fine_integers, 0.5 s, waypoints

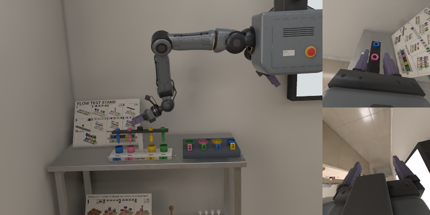R 214 -22 363, -11 -57 -81, 98 -18 0, 94. L 200 756 195, 8 91 -41, 100 -9 -1, 43. Camera -1440 618 606, 98 -1 -20, -2 -100 -5
21376,-2212,36316,20549,17066,-6612,9400,19956,75594,19534,-15939,-14526,-10217,4250

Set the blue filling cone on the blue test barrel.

21378,-2221,36698,20535,17072,-6615,9400,19838,74733,19508,-16135,-14682,-10045,7350
